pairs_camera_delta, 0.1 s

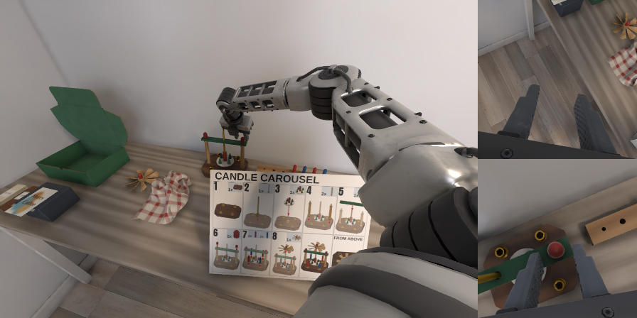R 12 -91 707, 21 41 89, 91 25 -33, 34. L -425 87 97, -33 38 86, 81 -35 47, 40. Base. Head -36 37. Camera 560, 0 -80 -61

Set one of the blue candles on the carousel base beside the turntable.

R: position x=+16 y=-3 z=-10 rotation rx=+0.3 ry=-1.6 rz=-1.2 | L: position x=+0 y=+0 z=+0 | base forward=+0 left=+0 turn_left=+0.0 | head pan=+0.1 tilt=+0.0
